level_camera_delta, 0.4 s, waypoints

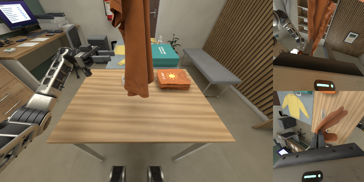R -8 -75 315, -9 86 49, 38 49 -78, 3. L -112 171 372, 98 -9 -18, 18 0 98, 36. Base. Head 0 46. Camera 452, 0 72 70, 100 0 0

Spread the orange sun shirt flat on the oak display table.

R500500500500500500497 L521499499500500500496 E500499
